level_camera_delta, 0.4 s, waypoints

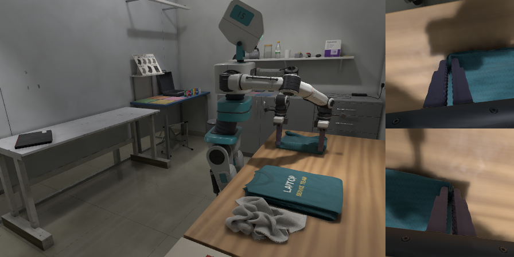R 690 515 1281, 0 100 0, -52 0 -86, 8. L 497 515 1402, -1 100 0, 51 0 86, 8. Base. Camera 554, -1 28 96, 100 4 0

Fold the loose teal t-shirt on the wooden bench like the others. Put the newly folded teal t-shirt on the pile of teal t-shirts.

R505457508500500500499 L503457507501501500496 B500500500
